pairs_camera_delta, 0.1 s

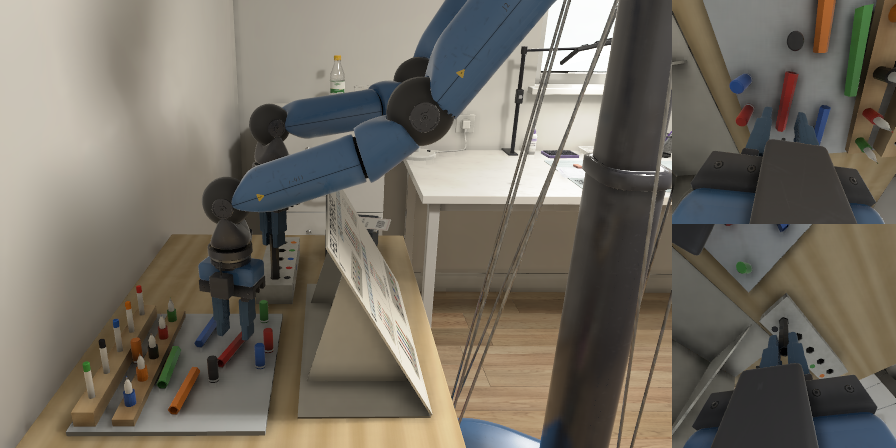R -121 29 1107, -1 94 35, -87 -18 47, 14. L -168 174 947, 0 94 35, -96 -11 27, 34. Base. Camera 1345, 1 -94 -35

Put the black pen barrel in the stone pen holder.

R: position x=+0 y=+4 z=+1 rotation rx=+0.0 ry=+0.0 rz=+0.0 grip=-14 | L: position x=+0 y=+4 z=+2 | base forward=+0 left=+0 turn_left=+0.0
